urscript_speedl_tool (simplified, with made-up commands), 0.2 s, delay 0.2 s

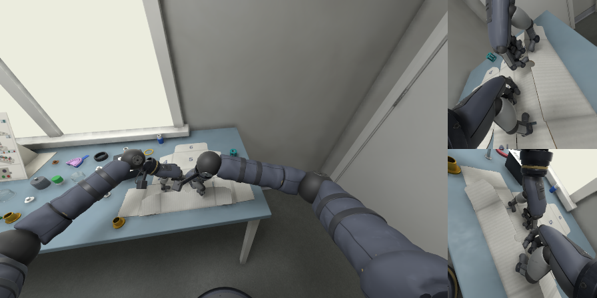R -106 518 349, 9 99 -10, -67 13 73, 4, tips 16 34 104, 18 62 108, 6 43 74, -10 40 66, -22 39 60. L -211 553 398, -1 100 2, -93 0 -37, 28, tips 16 -17 107, 16 -76 108, 6 -44 75, -10 -40 66, -22 -39 60. Base. Camera 552, 0 64 76, 100 0 0

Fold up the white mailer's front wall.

right: speedl(in_tool([0.007, -0.005, -0.019, 0.00, 0.00, 0.00]), a=5)
right: rq_move(239)
right: set_thumb([0.000, 0.000, 0.000])
right: set_index([0.000, 0.000, 0.000])
right: set_middle([0.000, 0.000, 0.000])
right: set_ring([0.000, 0.000, 0.000])
right: set_little([0.000, 0.000, 0.000])
left: speedl(in_tool([0.000, 0.000, 0.000, 0.00, 0.00, 0.00]), a=5)
left: rq_move(157)
left: set_thumb([0.000, 0.000, 0.000])
left: set_index([-0.001, -0.005, 0.000])
left: set_middle([0.000, 0.000, 0.000])
left: set_ring([0.000, 0.000, 0.000])
left: set_little([0.000, 0.000, 0.000])
set_base([0.000, 0.000, 0.00])
